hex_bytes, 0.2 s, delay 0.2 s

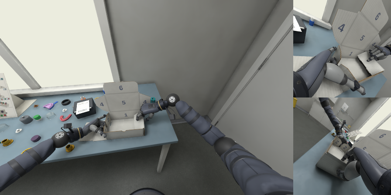R -28 492 368, -38 92 -2, -92 -38 -8, 17, tips 16 27 124, 15 73 126, 7 45 69, -10 41 62, -22 39 57. L -226 517 334, 92 39 2, 2 -1 -100, 96, tips 47 27 113, 21 -139 102, 6 -45 74, -10 -40 66, -16 -43 96. Base. Camera 552, 0 65 76, 100 0 0

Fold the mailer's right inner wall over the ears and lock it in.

800800800800800800FFF80D85A8008087A480D8008057EB8008008008008008007FD7FE803800800800000800800800800800800800800800800800800800800800800800800
